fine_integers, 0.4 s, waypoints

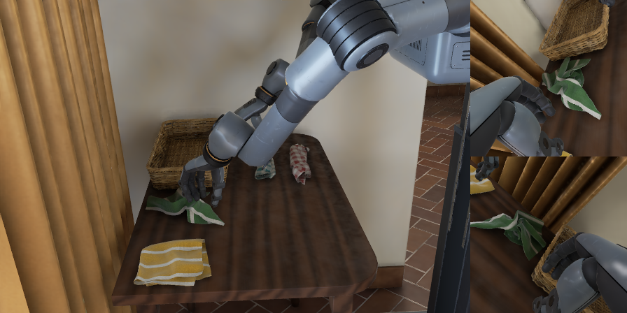R 490 -198 135, 1 0 -100, 100 8 1, 37, tips 16 20 124, 26 73 125, 6 73 125, -15 74 121. L 595 73 116, 3 1 -100, -66 75 -1, 34, tips 17 -23 123, 26 -74 125, 6 -73 125, -15 -74 121. Base. Camera 538 1063 648, -1 -92 -40, -100 3 -4
49000,-19763,13534,21267,23070,104,3697,1649,1993,12371,2594,7338,12457,560,7344,12450,-1499,7383,12073,59543,7268,11630,-11019,29125,-71,3422,1698,-2304,12335,2600,-7410,12484,560,-7342,12457,-1499,-7380,12063,0,0,0

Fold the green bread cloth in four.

48975,-19720,13542,21263,23073,106,3718,1656,2017,12372,2576,7296,12454,560,7351,12446,-1482,7341,12069,58492,4102,10312,-3964,30187,-41,3698,1700,-2007,12355,2606,-7355,12427,560,-7366,12460,-1524,-7356,12063,2,0,-2
